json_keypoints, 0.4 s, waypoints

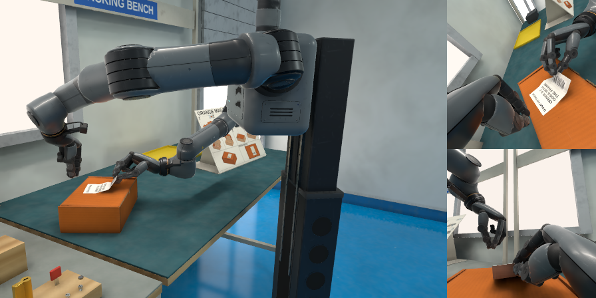R 466 -154 938, 78 41 -47, 62 -45 64, 0, tips 18 41 122, 24 52 125, 6 51 124, -14 43 56. L 584 -91 972, 0 -1 -100, 8 100 -1, 0, tips 17 -40 123, 24 -52 125, 6 -50 124, -13 -41 61. Base. Camera 320 924 1299, -17 -95 -24, -99 17 4
{"right": {"points": [371.9, -202.9, 994.3, 459.7, -149.2, 931.7, 472.1, -158.3, 944.5], "thumb": [17.9, 41.0, 122.4], "index": [23.9, 51.5, 124.8], "middle": [5.6, 50.8, 124.4], "ring": [-13.6, 43.1, 56.1]}, "left": {"points": [584.7, -90.4, 1092.0, 584.9, -81.2, 971.9, 583.3, -101.1, 972.1], "thumb": [16.7, -40.0, 123.2], "index": [23.9, -51.5, 124.8], "middle": [5.6, -49.5, 124.2], "ring": [-13.3, -41.2, 61.4]}, "base": [0.0, 0.0, 0.000]}

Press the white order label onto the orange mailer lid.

{"right": {"points": [386.9, -207.7, 1021.2, 473.5, -152.7, 958.1, 486.1, -161.7, 970.8], "thumb": [18.0, 49.6, 119.4], "index": [22.8, 42.8, 121.7], "middle": [5.6, 46.3, 121.8], "ring": [-13.5, 43.1, 56.0]}, "left": {"points": [585.4, -90.6, 1091.7, 585.1, -81.2, 971.6, 583.6, -101.2, 971.7], "thumb": [17.6, -43.9, 122.3], "index": [23.8, -49.4, 124.0], "middle": [5.6, -48.7, 123.9], "ring": [-13.3, -41.2, 61.5]}, "base": [0.0, 0.0, 0.001]}
